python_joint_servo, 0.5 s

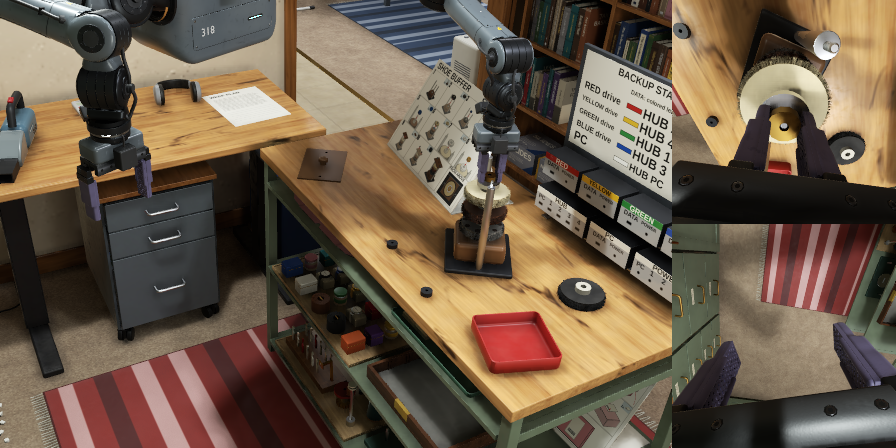R joints 16 110 -20 130 -75 12 125, 300 -463 394, 0 0 -100, 0 100 0, 94. L joints 80 42 -96 70 -75 -2 73, 563 342 226, 0 0 -100, 70 71 0, 29. Torso joints 672. Base. Camera 1325 -1101 1099, -54 64 -54, 75 66 3
right.servo_j([0.275, 1.915, -0.353, 2.262, -1.311, 0.216, 2.182])
right.gripper.move(0.094)
left.servo_j([1.400, 0.728, -1.680, 1.214, -1.317, -0.043, 1.282])
left.gripper.move(0.029)
torso.move(0.672)
base.move(0.000, 0.000, 0.000)

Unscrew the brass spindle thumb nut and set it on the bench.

right.servo_j([0.275, 1.913, -0.355, 2.262, -1.309, 0.213, 2.182])
left.servo_j([1.376, 0.730, -1.639, 1.205, -1.335, -0.067, 2.444])
left.gripper.move(0.000)
torso.move(0.674)
